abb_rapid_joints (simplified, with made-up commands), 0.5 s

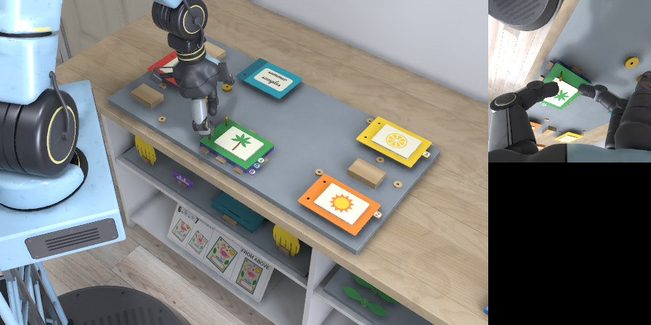R joints -60 27 -24 143 10 8 -37, 414 222 75, 16 -7 -98, 41 91 0, 32, tips 0 -30 157, 30 124 157, 0 25 160, -30 125 157. Torso joints 511. Camera 183 -741 973, 21 66 -72, 95 -31 0
MoveAbsJ [-59.6,26.5,-23.8,142.5,9.7,8.1,-36.9], v10, fine, tool0;
g_MoveTo 31.6;
Set_thumb [0.0,-30.1,156.8];
Set_index [30.3,124.4,157.3];
Set_middle [0.0,24.8,160.2];
Set_ring [-30.3,124.7,157.0];
Set_torso [510.7];

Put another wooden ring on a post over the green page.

MoveAbsJ [-41.8,24.2,2.2,142.7,-3.2,9.2,-61.2], v300, fine, tool0;
g_MoveTo 21.7;
Set_thumb [0.0,-25.5,157.8];
Set_index [30.3,124.7,157.1];
Set_middle [0.0,20.2,160.1];
Set_ring [-30.3,125.0,156.7];
